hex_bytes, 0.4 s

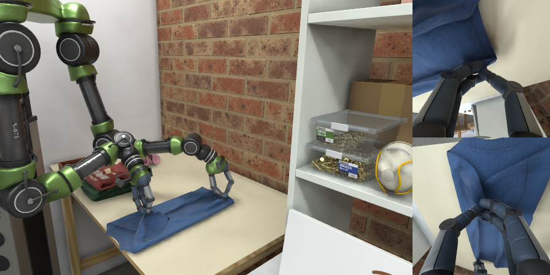R -202 508 926, 19 96 -19, -66 27 70, 0, tips 0 -6 145, 12 6 146, -12 4 146. L 70 541 1103, 26 92 -29, 95 -19 25, 0, tips 0 3 143, 12 -5 147, -12 2 144. Base. Camera 587, 0 27 96, 100 0 0

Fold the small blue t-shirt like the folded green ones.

7FC8CB8998407F880AFFF80080080080080080080080080083B7E68217D17CC7FCFFF800800800800800800800800800800800800
